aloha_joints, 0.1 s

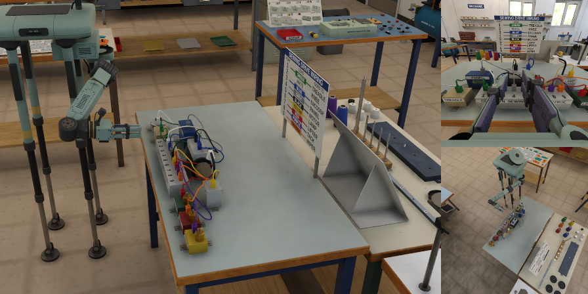R joints 80 113 138 54 -67 -115 65, 380 -646 180, 99 9 -12, 9 -100 2, 29. Torso joints 583. Base. Camera 415 -2385 1060, 14 86 -49, 99 -16 1
[1.397, 1.975, 2.416, 0.938, -1.170, -2.011, 1.130, 0.24, 0.583, 0.000, 0.000, 0.000]

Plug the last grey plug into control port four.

[1.404, 1.979, 2.424, 0.933, -1.178, -2.010, 1.133, 0.56, 0.583, 0.000, 0.000, 0.000]
